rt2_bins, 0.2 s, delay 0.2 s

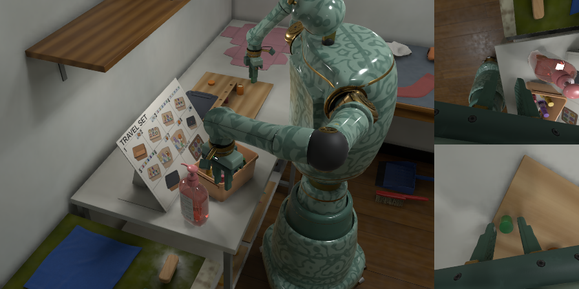R 154 -640 815, 1 1 -100, -17 98 0, 35. L 433 276 1036, -1 0 -100, 62 -78 -1, 28. Base. Camera 556 1162 1898, -10 -77 -63, -99 14 -2

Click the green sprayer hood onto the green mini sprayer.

0 128 128 126 128 128 128 174 128 128 128 128 128 128 189 128 128 128
